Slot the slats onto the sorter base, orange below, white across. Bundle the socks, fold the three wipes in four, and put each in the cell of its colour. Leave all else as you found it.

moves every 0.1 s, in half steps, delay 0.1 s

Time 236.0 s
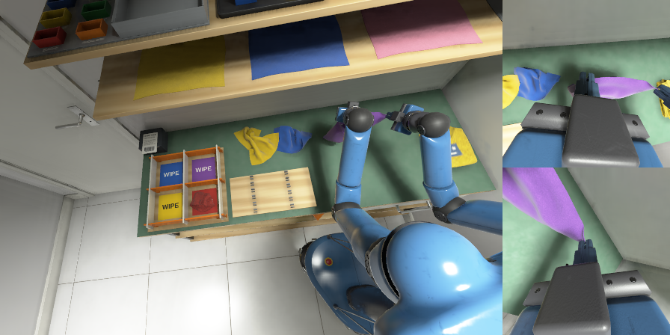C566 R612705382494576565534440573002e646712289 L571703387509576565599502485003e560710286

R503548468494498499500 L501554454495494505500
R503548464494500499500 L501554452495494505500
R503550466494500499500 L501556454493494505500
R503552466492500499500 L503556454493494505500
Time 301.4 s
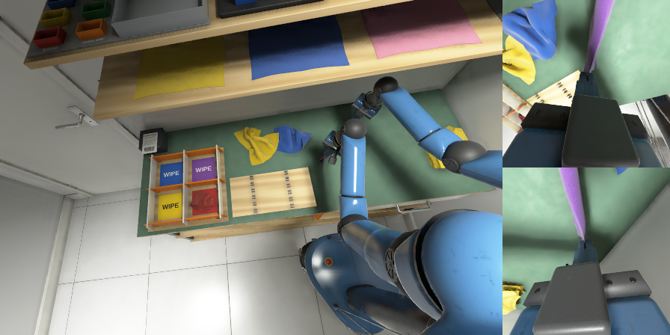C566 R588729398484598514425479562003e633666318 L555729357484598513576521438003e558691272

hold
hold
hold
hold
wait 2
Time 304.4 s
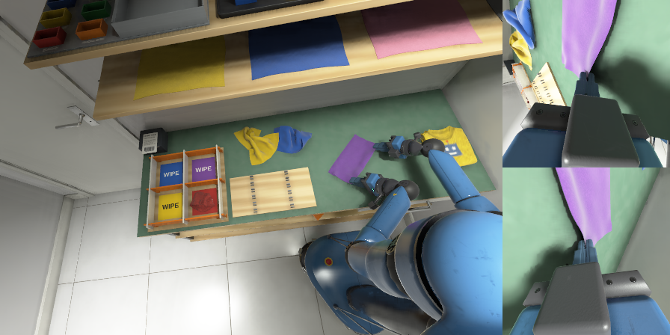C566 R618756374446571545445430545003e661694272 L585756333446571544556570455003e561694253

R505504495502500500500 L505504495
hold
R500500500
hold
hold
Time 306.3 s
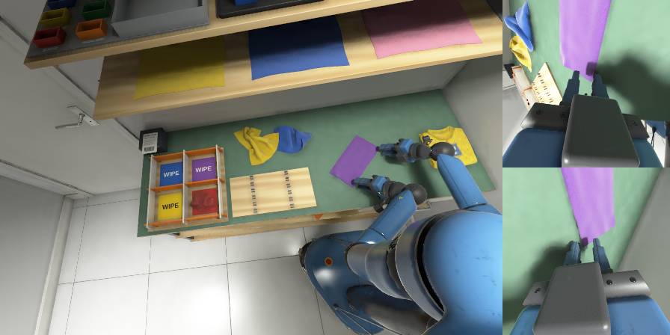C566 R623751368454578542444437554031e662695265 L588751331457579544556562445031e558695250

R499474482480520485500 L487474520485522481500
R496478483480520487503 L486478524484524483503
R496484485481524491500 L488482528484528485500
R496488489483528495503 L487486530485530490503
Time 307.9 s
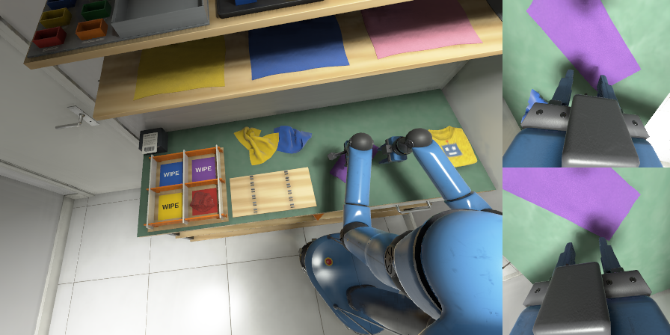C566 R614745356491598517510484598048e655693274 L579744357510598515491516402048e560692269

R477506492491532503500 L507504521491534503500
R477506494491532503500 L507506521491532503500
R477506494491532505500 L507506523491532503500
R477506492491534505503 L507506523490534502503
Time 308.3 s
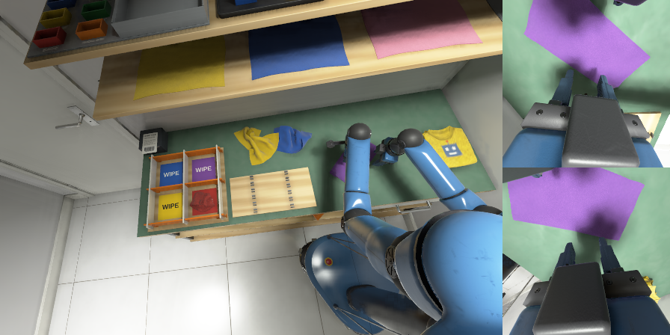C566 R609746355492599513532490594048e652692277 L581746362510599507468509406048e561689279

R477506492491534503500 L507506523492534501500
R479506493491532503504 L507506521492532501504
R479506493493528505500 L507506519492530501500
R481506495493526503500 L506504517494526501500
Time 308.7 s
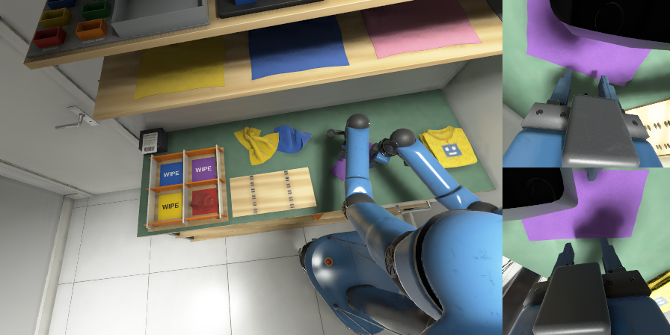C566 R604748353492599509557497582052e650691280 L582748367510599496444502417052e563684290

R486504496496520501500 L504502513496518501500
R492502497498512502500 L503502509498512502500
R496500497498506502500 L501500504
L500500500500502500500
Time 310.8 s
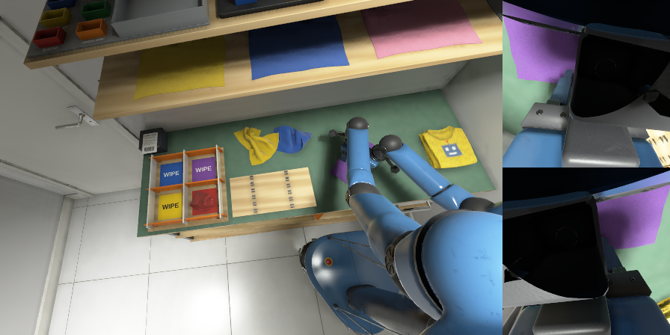C566 R601760354492599507564500577052e648690283 L585760367508599494437500423052e565681295

R500508500500500500496 L500506500500500500496
hold
hold
R500508500
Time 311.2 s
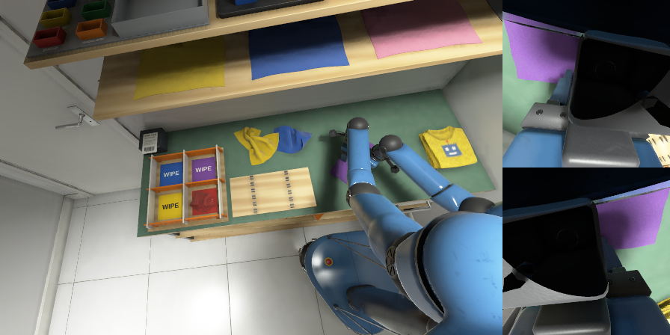C566 R601760354492599507564500577052e648690283 L585760367508599494437500423049e565681295

hold
L500508500
R502508502500500500496 L500508500498500500495
hold
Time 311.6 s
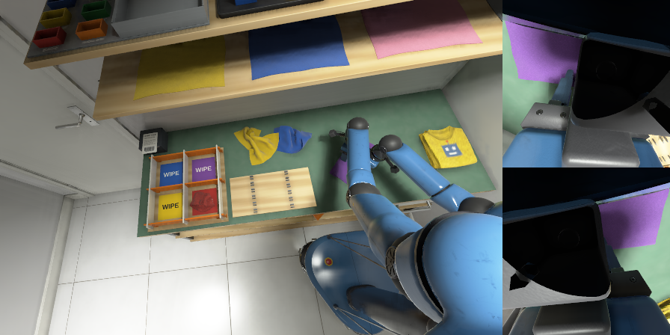C566 R601760353492599507564500577045e647690283 L585760367508599494437500423044e565680296

R502510502502500500495 L500506500500500500496
hold
R502510500500500498495 L500508498498500500495
hold
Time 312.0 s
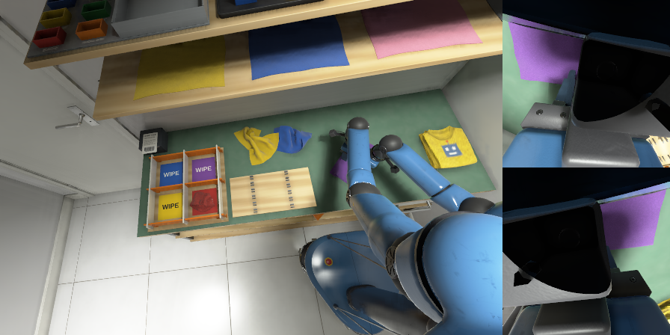C566 R601760354492599507564500577037e647690283 L585760367508600494437500423036e565680295

R502508500500500500495 L500508500498500498496
hold
R502508500502500500496 L500508498500500500495
hold
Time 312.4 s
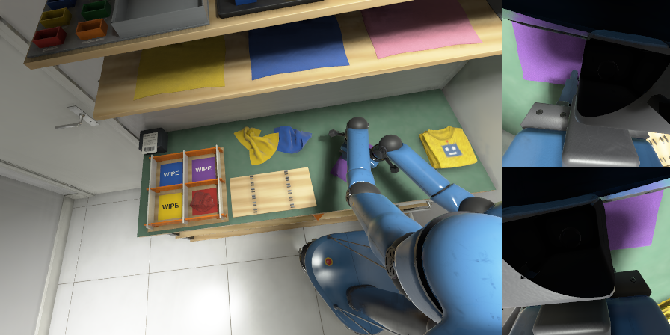C566 R600760353492599507564500577029e648690283 L585760367508599494437500423028e565681295

R502510500500500498495 L500508498498500500495
hold
R504508503500500500495 L500508500500500500496
hold
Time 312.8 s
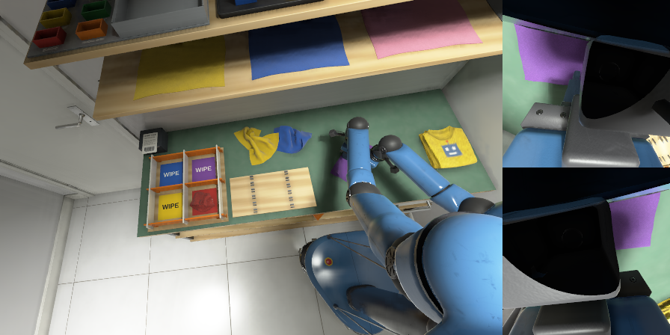C566 R600760353492599507564500577020e648690283 L585760367508599494437500423021e565681295

R504508501500500498495 L500508498498500500495
hold
R502510500500500500492 L500508500498500500492
R502510500500500500492 L500508498500500500492
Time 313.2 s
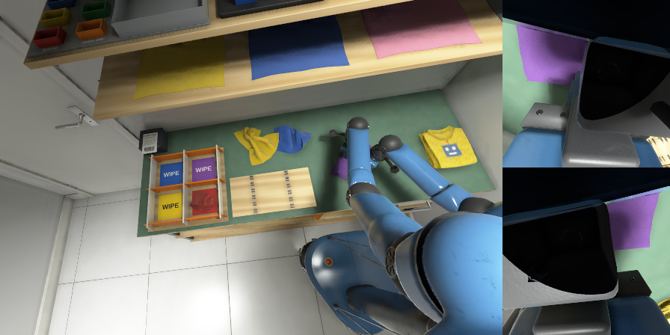C566 R600760354492599507564500577008e648690283 L585760367508599494437500423008e565680296

hold
hold
R502508500
hold
R502510500
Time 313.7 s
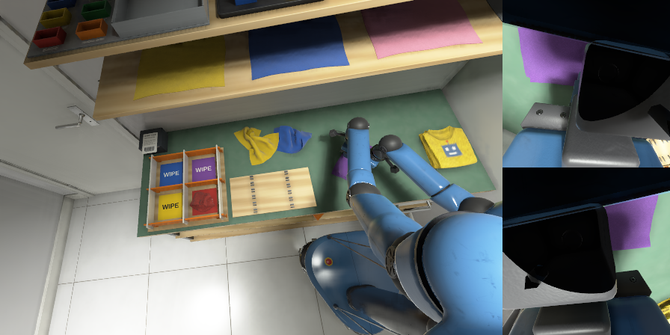C566 R600760354492599507564500577007e647690283 L585760367508600495437501423008e565681295

hold
hold
R502508500
hold
R502510500
hold
L500510498
R502508500
hold
R502510500 L498508498
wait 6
L500510498
hold
R502508500
L498508498
R502510500
hold
hold
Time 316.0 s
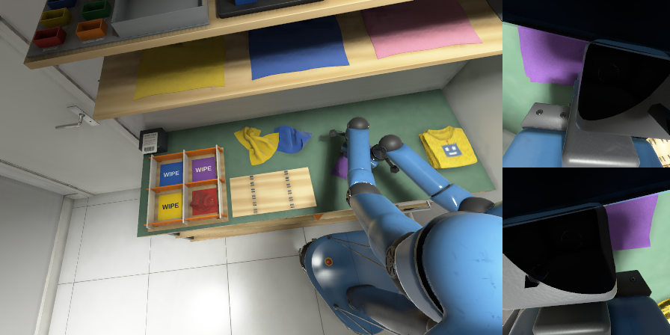C566 R600760354492599507564500577007e647690283 L585760367508600494437501422008e565681295

L500510498
hold
hold
hold
L498508498
hold
hold
hold
L500510498
hold
R502508500
hold
R502510500 L498508498
hold
hold
hold
L500510498
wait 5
L498508498
hold
hold
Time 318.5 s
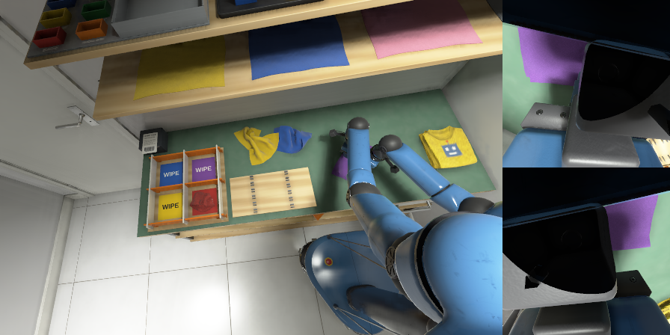C566 R600760354492599507564500577007e647690283 L585760367508600494437501423008e565681295

R502494500 L501494496
R502480500 L501480496
R500470500500500500495 L500468500498502498495
R500468498 L500468500
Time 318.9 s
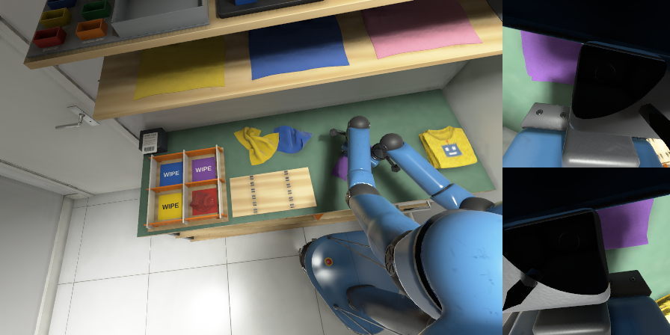C566 R601755354492599507564500577006e648690282 L585755367509599493436500423007e565682294

R500480498 L498480498500500500500
hold
R500500500 L500500500
hold
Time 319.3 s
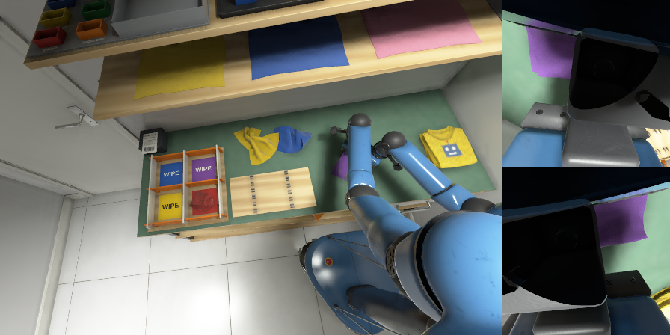C566 R601754354492599507564500577002e648690282 L585753367508599493436500423003e565682293

hold
hold
hold
hold
hold
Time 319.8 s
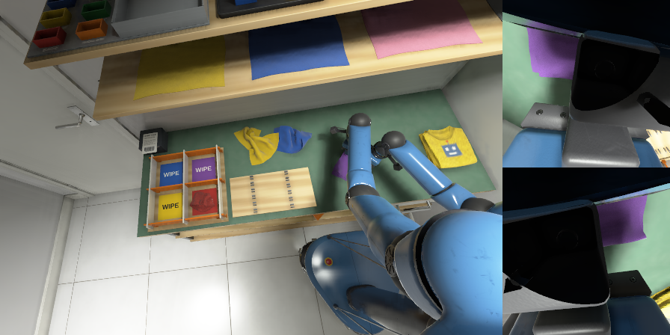C566 R601754354492599507564500577002e648690282 L585753367508599493436500423003e565682293

hold
R500502500 L500504500
R502518498 L500522500
R503534496 L500536500
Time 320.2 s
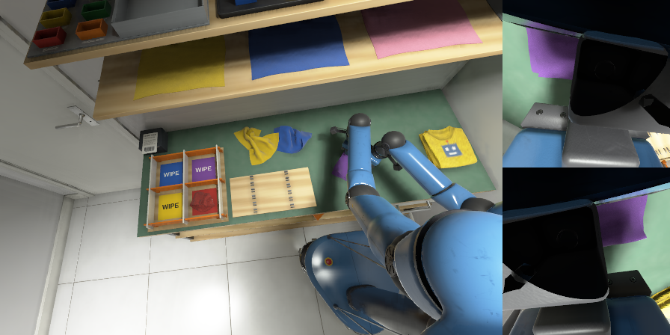C566 R601755354492599507564500577002e648690282 L585755367508599493436500423003e565681294

R502526498 L498526500
L498508502
R502502498
hold
hold
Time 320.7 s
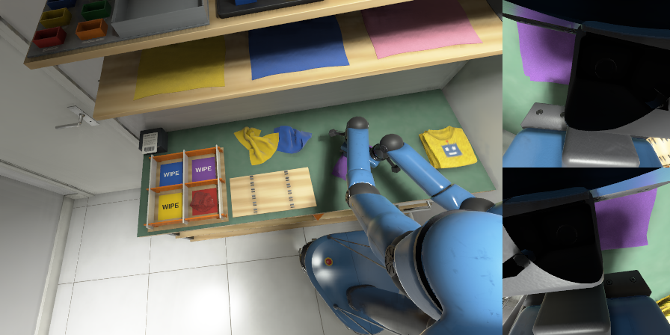C566 R601758353492599507564500577002e648690282 L585759367509599493436500423003e565681295

L500500502
R502504498 L500502502
R502506498 L500502500
R502506498500500500512 L500502500500500500512
hold
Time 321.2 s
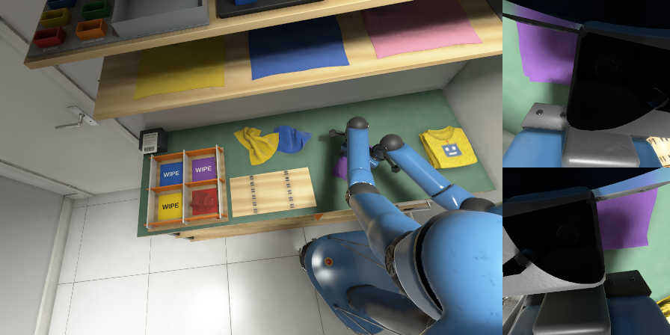C566 R601759354492599507564500577002e648690282 L585759367509599493436500423003e565681295

hold
hold
hold
hold
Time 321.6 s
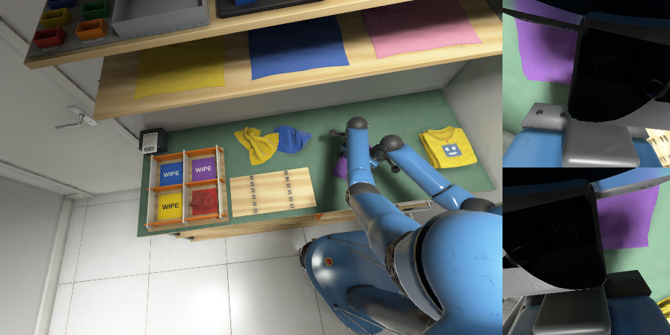C566 R601760353492599507564500577014e648690282 L585759367509599493436500423015e565681295

R498498500
hold
R500500500
R500504500
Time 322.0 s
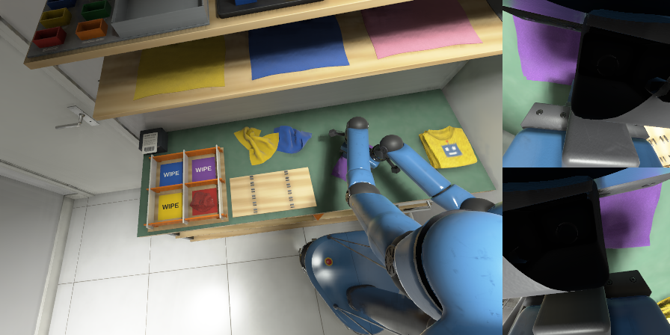C566 R601759353492599507564500577014e648690282 L585759367509599493436500423015e565681295

R500504500
R500504500
hold
R500504500
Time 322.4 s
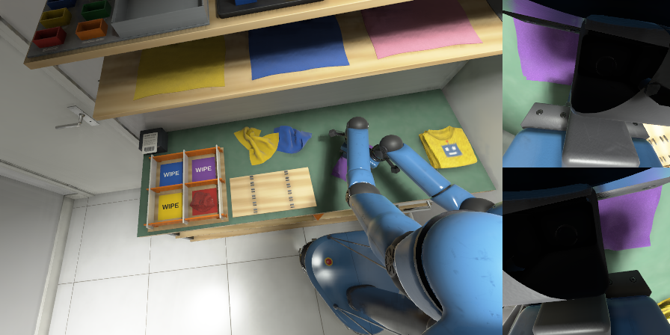C566 R601760353492599507564500577014e648690282 L585759367509599493436500423015e565681295

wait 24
R500502500
hold
hold
R500504500
hold
hold
R500502500
hold
R500504500
hold
hold
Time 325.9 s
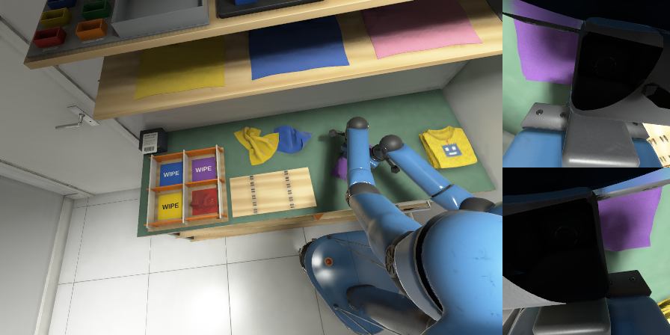C566 R601760353492599507564500577014e648690282 L585759367509599493436500423015e565681295

R500502500
R500502500500500500511 L500500502500500500511
hold
hold
hold
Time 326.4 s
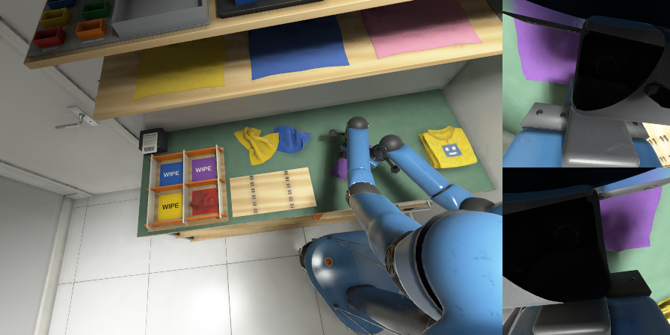C566 R601760354492599507564500577025e648690282 L585759367509599493436500423026e565681295

R500500498500500500512 L498498500500500500512
L498500498
R500502500 L500502498
R500504500 L502502500
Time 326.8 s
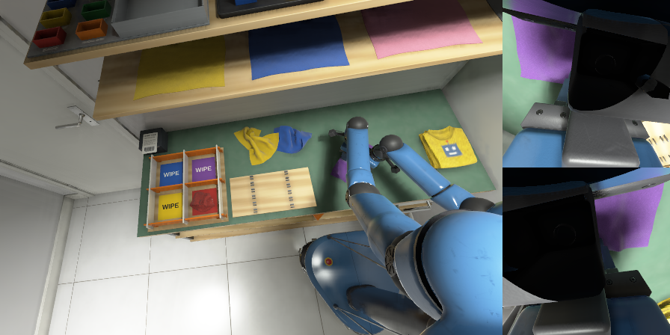C566 R601760353492599507564500577037e648690282 L585760367509599493436500423038e565681295

R500506500500502500512 L500502500500500500512
L500504500
R500504498500500500500
hold
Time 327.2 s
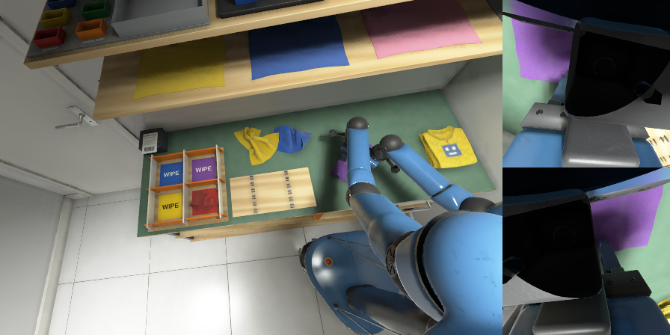C566 R601760354492599507564500577048e648690283 L585760367508599493436500423049e565681295

R500504498500500500512 L500502500500500500512
hold
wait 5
R498506498
R498504498500500498513 L498504498500500500512
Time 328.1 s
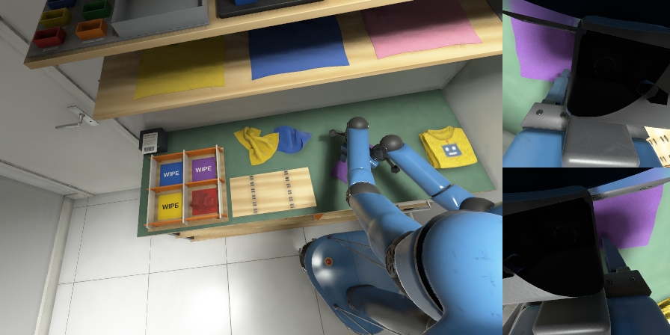C566 R601760354492599507564500577060e648690283 L585760367508599493436500423061e565681295

hold
L500502498
hold
R500506498500500500512 L500502500500500500512
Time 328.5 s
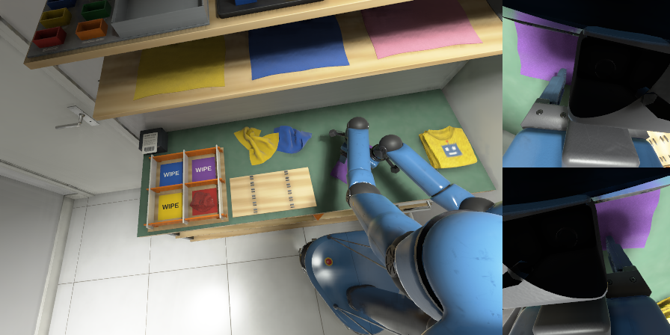C566 R601760354492599507564500577079e648690283 L585760367508599494436500423079e565681295

R500504498
hold
L498502498
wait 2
R506506503 L500504500
R511506510 L502504502
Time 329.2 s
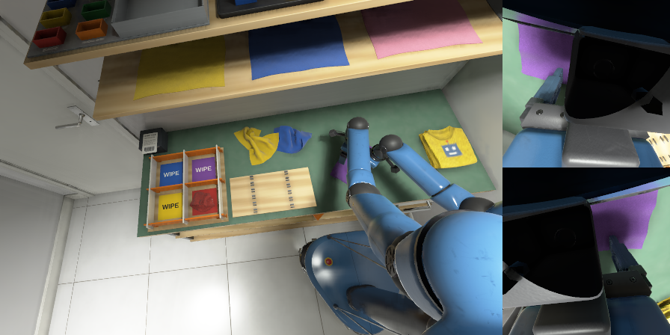C566 R601760354492599507564500577084e648690283 L585760367508599494436500423085e565681295

R512506514 L504504503
R514506514 L503504505
R516506517 L503504505
R514506516 L505504505
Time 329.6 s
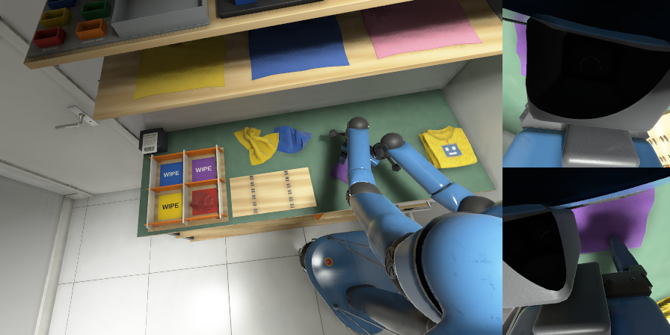C566 R603760356492599507564500577084e648690284 L585760367508599494436500423085e565680296

R510506512
hold
hold
hold
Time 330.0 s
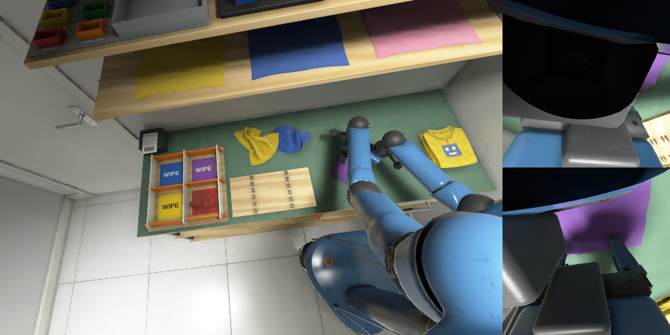C566 R604760358492599507564500577084e648689285 L586760368508599494436500423085e566680296

R500488498 L500486500
R497474493 L500472500
R484476483 L496476497
R476486472 L495488493
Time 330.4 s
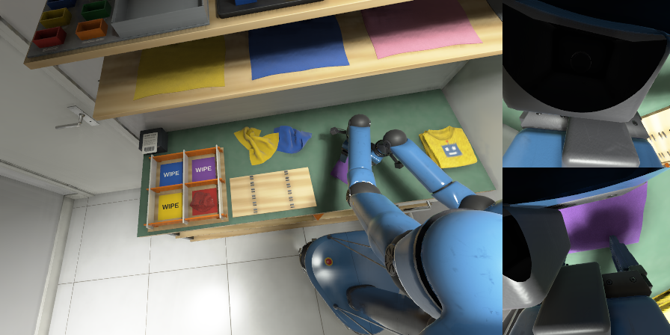C566 R603756355492599507564500577084e648690283 L585756368508599494436500423085e565681295

R483494477 L495496493
hold
hold
hold
